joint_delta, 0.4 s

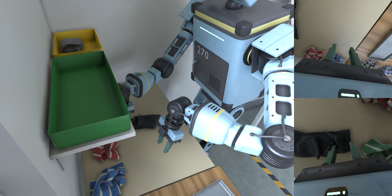R joints 54 -13 -21 51 5 -95 115, 536 -36 815, -1 0 -100, 100 -1 -1, 40. L joints 75 52 -82 116 56 -80 71, 435 237 909, 25 2 -97, -9 100 0, 41. Torso joints 502. Base. Camera 669 622 1553, -29 -71 -65, -93 36 1

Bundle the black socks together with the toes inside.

R501498501462498537497500 B500500500
